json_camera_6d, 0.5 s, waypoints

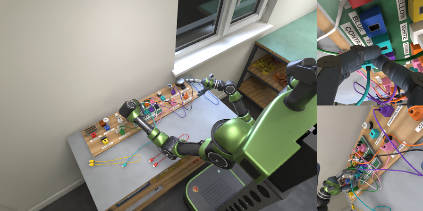R 234 -123 1309, -68 10 73, 65 54 53, 126, tips 0 -75 146, 12 74 146, -12 74 146. L -106 51 1367, 40 39 83, -15 -86 48, 0, tips 0 9 143, 12 5 141, -12 -15 148. Base. Camera 1995, -2 -61 -79
{"right": {"position": [0.234, -0.123, 1.309], "rotation": [0.337, -0.835, 0.434, 0.651, 0.540, 0.533], "gripper": 0.126, "thumb": [0.000, -0.075, 0.146], "index": [0.012, 0.074, 0.146], "middle": [-0.012, 0.074, 0.146]}, "left": {"position": [-0.106, 0.051, 1.367], "rotation": [-0.903, 0.319, 0.290, -0.149, -0.862, 0.484], "gripper": 0.000, "thumb": [0.000, 0.009, 0.143], "index": [0.012, 0.005, 0.141], "middle": [-0.012, -0.015, 0.148]}, "base": [0.000, 0.000, 0.000]}

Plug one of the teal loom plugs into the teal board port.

{"right": {"position": [0.233, -0.123, 1.308], "rotation": [0.345, -0.833, 0.432, 0.650, 0.544, 0.531], "gripper": 0.126, "thumb": [0.000, -0.075, 0.146], "index": [0.012, 0.074, 0.146], "middle": [-0.012, 0.074, 0.146]}, "left": {"position": [-0.092, 0.033, 1.380], "rotation": [-0.902, 0.319, 0.290, -0.149, -0.862, 0.485], "gripper": 0.000, "thumb": [0.000, -0.004, 0.137], "index": [0.012, 0.006, 0.141], "middle": [-0.012, 0.004, 0.140]}, "base": [0.000, 0.000, 0.000]}
